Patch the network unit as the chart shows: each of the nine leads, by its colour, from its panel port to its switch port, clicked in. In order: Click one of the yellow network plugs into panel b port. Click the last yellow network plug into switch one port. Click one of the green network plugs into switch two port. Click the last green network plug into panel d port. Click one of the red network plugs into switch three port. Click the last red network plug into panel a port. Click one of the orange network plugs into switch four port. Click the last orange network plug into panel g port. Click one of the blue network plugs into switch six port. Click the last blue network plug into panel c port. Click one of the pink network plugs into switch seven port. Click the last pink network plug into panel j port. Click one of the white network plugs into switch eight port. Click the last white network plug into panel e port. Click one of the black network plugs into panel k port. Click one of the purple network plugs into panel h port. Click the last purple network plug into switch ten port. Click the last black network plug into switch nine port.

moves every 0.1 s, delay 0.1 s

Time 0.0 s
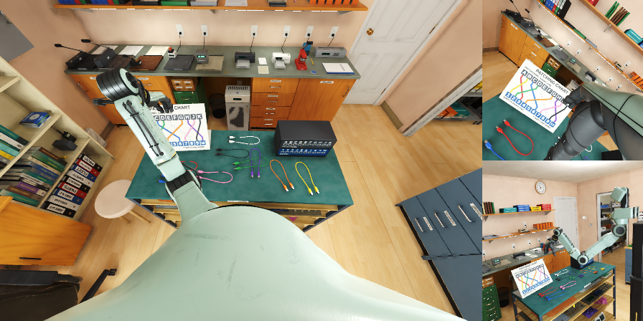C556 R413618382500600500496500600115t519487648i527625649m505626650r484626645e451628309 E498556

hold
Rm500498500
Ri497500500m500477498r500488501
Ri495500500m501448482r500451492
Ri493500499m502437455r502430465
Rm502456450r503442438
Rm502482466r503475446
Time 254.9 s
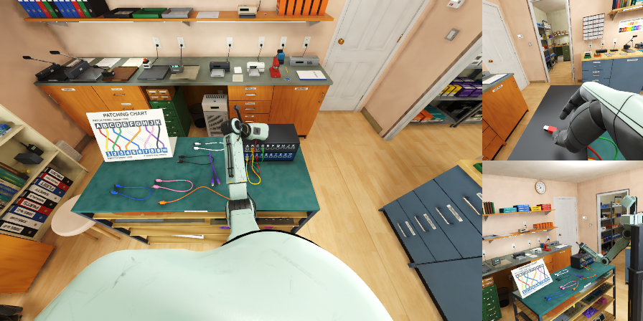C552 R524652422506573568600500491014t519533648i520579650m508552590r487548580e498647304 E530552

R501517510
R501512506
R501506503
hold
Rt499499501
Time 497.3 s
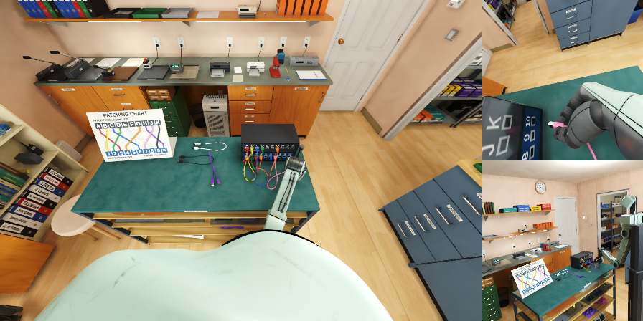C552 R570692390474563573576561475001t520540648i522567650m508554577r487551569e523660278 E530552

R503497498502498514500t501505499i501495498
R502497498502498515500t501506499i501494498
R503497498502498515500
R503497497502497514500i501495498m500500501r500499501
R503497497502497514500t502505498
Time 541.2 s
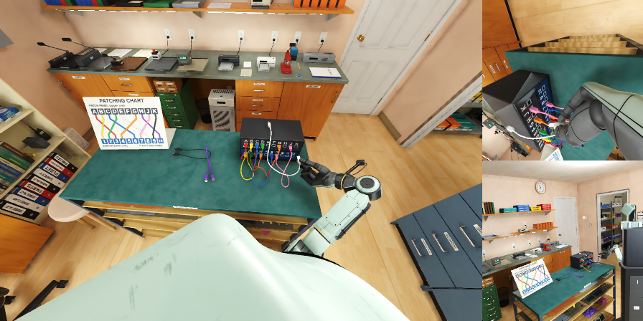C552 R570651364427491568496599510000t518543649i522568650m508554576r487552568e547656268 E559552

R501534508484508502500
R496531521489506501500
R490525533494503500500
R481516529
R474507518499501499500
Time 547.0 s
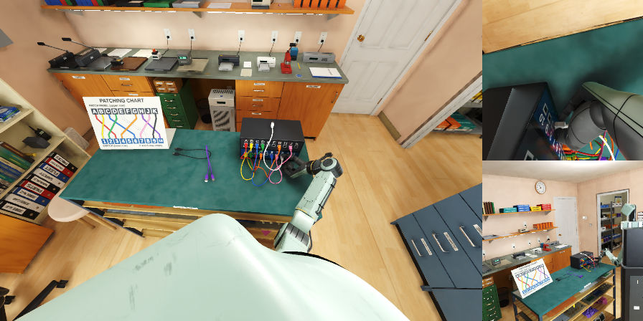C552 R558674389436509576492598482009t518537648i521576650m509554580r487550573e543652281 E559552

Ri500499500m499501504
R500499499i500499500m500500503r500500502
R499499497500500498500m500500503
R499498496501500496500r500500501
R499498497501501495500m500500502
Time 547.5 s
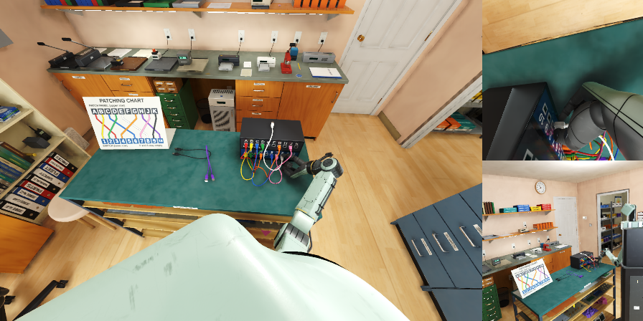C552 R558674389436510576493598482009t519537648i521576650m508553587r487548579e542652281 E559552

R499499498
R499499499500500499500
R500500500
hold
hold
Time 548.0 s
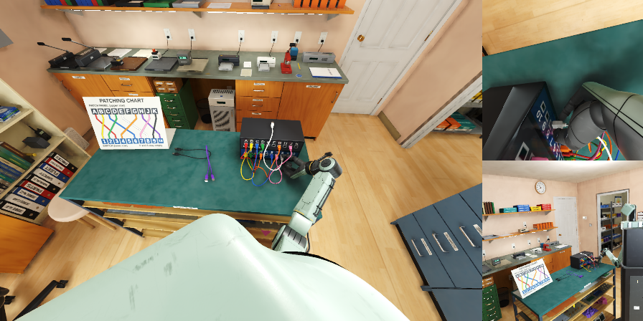C552 R558673388437512577498599483009t519537648i521576650m508553589r487548580e541654279 E559552

Rt500503500i500497500
Rt500504500i500495500
Rt500504500i500495500
Rt500504500i500495500
Rt500504500i500499500
Rt500504500
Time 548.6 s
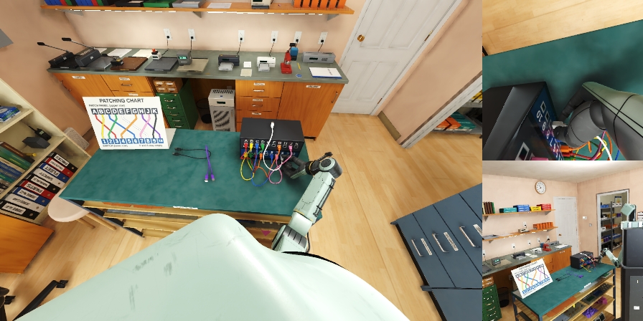C552 R558673388437512577498599483002t519541648i521571651m508553589r487548580e541654279 E559552

Rt501500500i500497499
Rt501511496i502484495m500500498r500500498
Rt503523491i505472489m500500496r500500496
Rt504532486i507466484
Ri506468484m500500496r500500496
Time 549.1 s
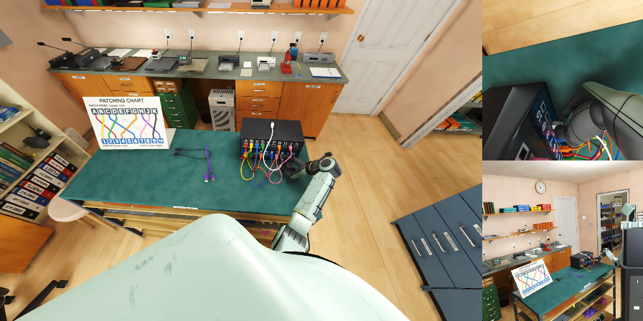C552 R558673388437512577498598483000t520544648i522569650m508553587r487548578e541654279 E559552

Ri506468484m500500496r500500497
Rm500500496r500500497
Rm500500496r500501497
hold
R500499501499500500500m500500497r500501497
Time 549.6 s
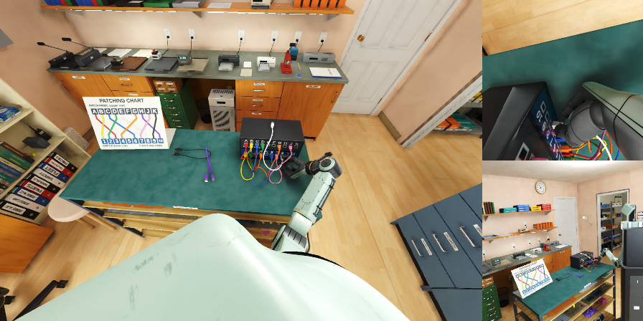C552 R558673388437512577498598483000t519544648i522568650m508553581r487549572e541654279 E559552

R500498503496500500500m500500497r500501497
R500497505494500500500
R499497507494500501500m500501497r500501498
R498498509495502500500
R496499510495507499500
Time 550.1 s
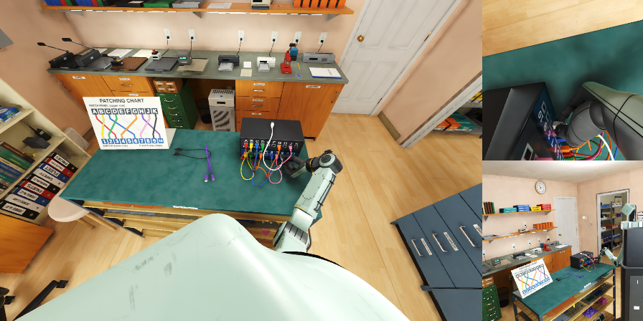C552 R558673389437517576497597475000t518545647i521569650m508554577r487550568e542651283 E559552

R496499511495505500500
R500498511494497501500
R503497511494492502500
R504497511496490502500
hold
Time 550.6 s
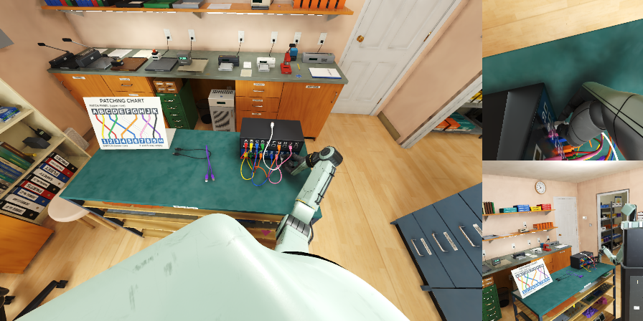C552 R558673391436525573496593464000t515548646i521571650m508554575r487551567e545647289 E559552

R497499506501503499500
R494500505502509497500
R493500505503511497500
R495499505502506499500
R498498505500497501500
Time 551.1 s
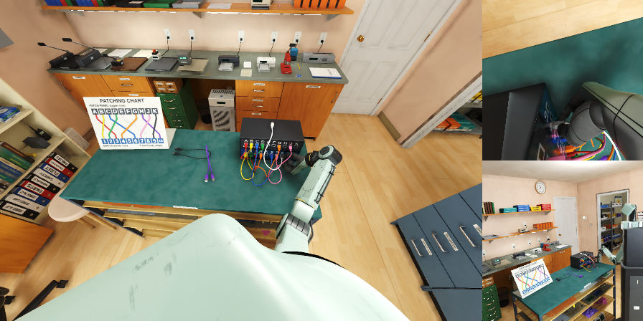C552 R558673391441526576496594465000t515549646i521571651m508554575r487551567e543649287 E559552

R501498506499491502500
R503499507499489502500
R501499506500494501500
R497499504501503499500
R495499504502509498500
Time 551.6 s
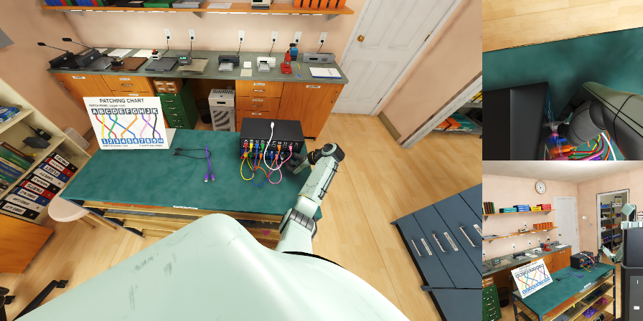C552 R559673391432525569497593463000t515549646i521571651m508554575r487551567e547645292 E559552

R493498504502511498500
hold
R498499506501497500500
R500499506500493501500
hold
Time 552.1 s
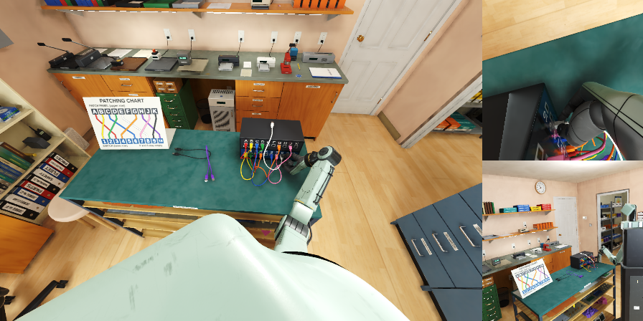C552 R558673391440526575496593465000t515549646i521571651m508554575r487551567e543648288 E559552

hold
hold
R498499506502500500500
R498500507503500500500
R497500507503502499500
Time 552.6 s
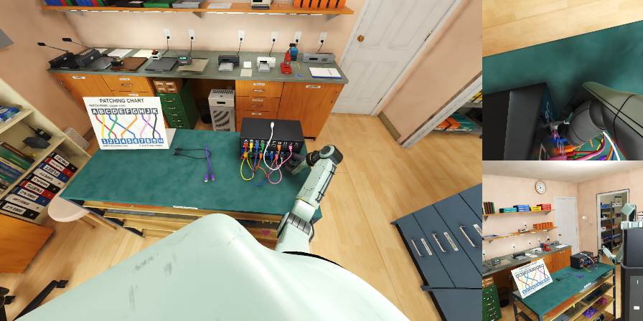C552 R558673391437525573496594465000t515549646i521571651m508554575r487551567e544647289 E559552

R496500506504504499500
R497500507504501499500
R499500508502496500500
R502500508501492501500
R503499509501491501500
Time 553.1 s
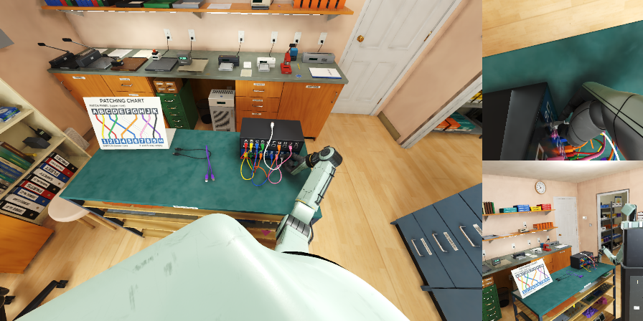C552 R558673392436523573497595468000t515549646i521571651m508554575r487551567e544648288 E559552

R500499507502498500500
R496499506503508499500
R493500505503512498500
R492501505503511498500
R496500507502502500500
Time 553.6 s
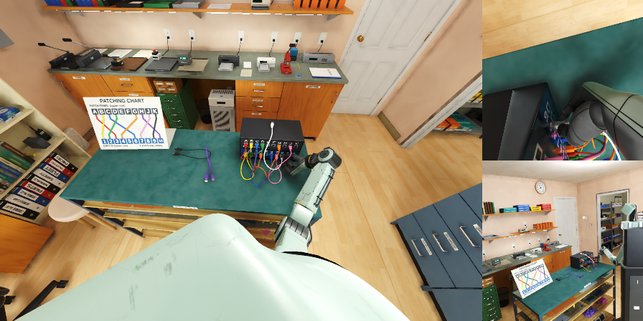C552 R558673392441521578496596471000t514549646i521571651m508554575r487551567e543650286 E559552

R499499508500493501500
R500499508
R499499507500498500500
hold
hold
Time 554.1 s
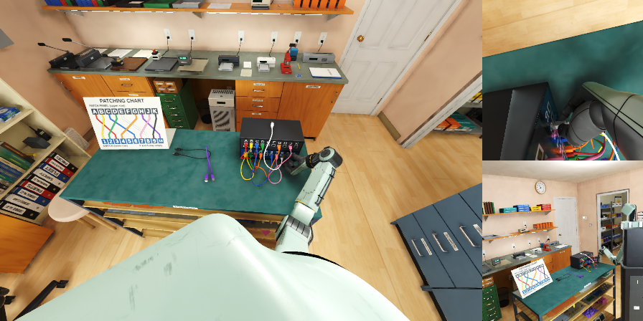C552 R558673392437521575497595470000t514549646i521571651m508554575r487551567e544649287 E559552

R498499507500500500500
R498499508499500500500
R496499507499503500500
R495499507500505499500
R497500508499501500500
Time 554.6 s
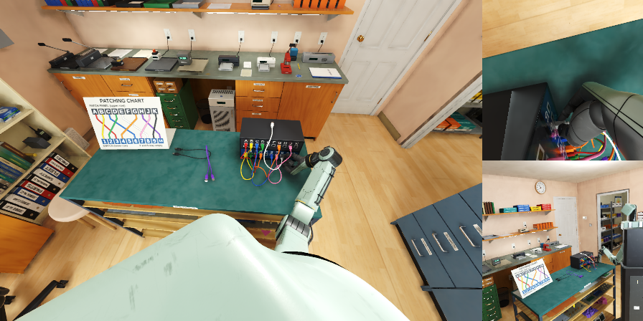C552 R558673392439523576496595468000t514549646i521571651m508554575r487551567e543649288 E559552

R499500508498496501500
R501500509497491502500
R503499509497490502500
R500498508499499500500
R496498506501508497500
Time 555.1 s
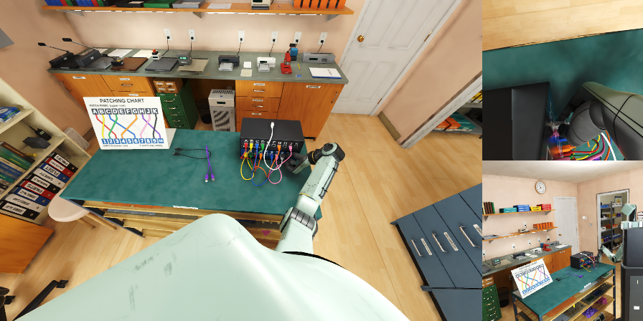C552 R559673392431525568497593463000t513550646i521572651m508554575r487551567e547644293 E559552

R493500505502512497500
R492501505503511498500
R495501507501502499500
R499500508500493501500
R500500508500493502500t510525489r500501500
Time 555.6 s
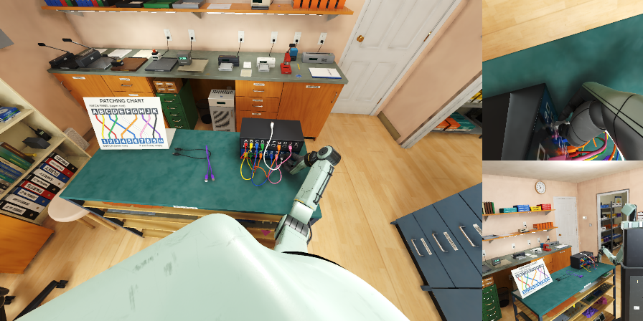C552 R558673392440526576496593465000t513549646i521571651m508554575r487551567e543649288 E559552

hold
hold
R497499507
hold
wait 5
R498500504504500499500
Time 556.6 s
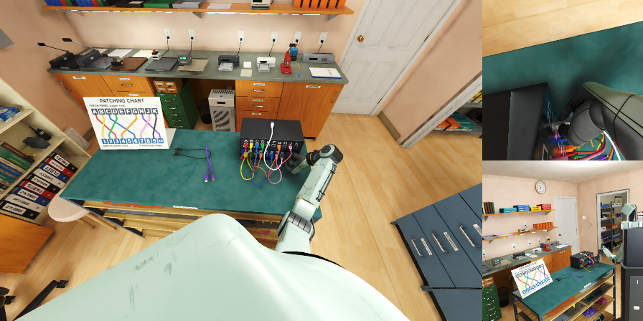C552 R558673392436525573496593464000t513550645i521571651m508554575r487552567e545646290 E559552

R498501501507500499500
R499501498508501499500
R499502497507500499500
R499500497505500500500
R499499498502500500500
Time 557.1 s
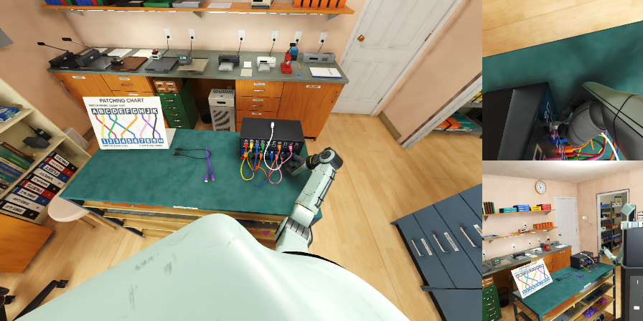C552 R559673391437519575498596474000t514548646i521571650m508554575r487552567e543650285 E559552

Rt507527488
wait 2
Rt503514495i503482494
Rt501500500i500499500
Rt500499500i500501500
hold
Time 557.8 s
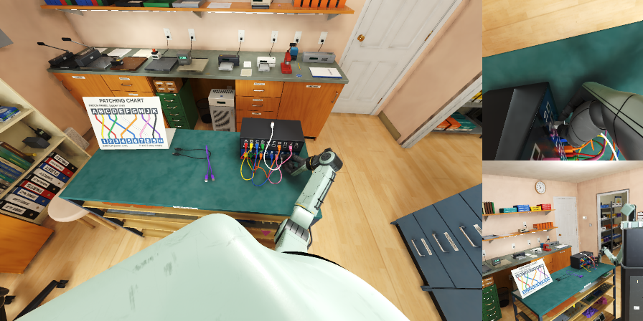C552 R558673390437518576498597475000t515547647i521572651m508554575r487552567e543651284 E559552

R500500499t500500499i500500499
Rt500499500
Rt500495500i499503499m500500501r500500501
Rt503492501i499504499m500500502r500498505
Rt504493502m500498508r500497508
